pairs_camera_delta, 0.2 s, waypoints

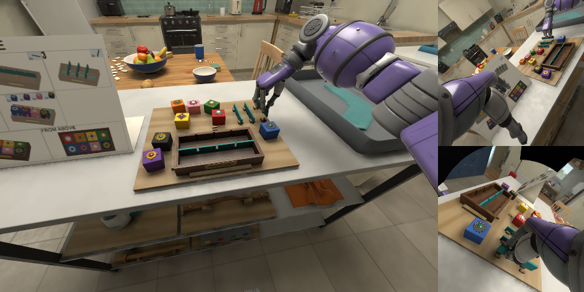R 159 -134 506, 0 69 72, -99 12 -12, 0, tips 15 39 124, 25 54 126, 6 54 125, -10 37 63. L -398 -26 105, 1 69 72, -26 70 -67, 96, tips 15 12 123, 21 -106 124, 4 -106 125, -13 -107 122. Base. Head -10 46. Camera 332, 0 -69 -72

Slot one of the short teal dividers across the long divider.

R: position x=-10 y=-8 z=-31 rotation rx=+0.0 ry=-0.2 rz=+0.1 grip=+1 thumb thumb_x=+2 thumb_y=+16 thumb_z=-7 index index_x=-3 index_y=-8 index_z=-3 middle middle_x=+0 middle_y=-8 middle_z=-4 ring ring_x=+0 ring_y=+0 ring_z=-1 | L: position x=+0 y=+0 z=+0 | base forward=+0 left=+0 turn_left=+0.0
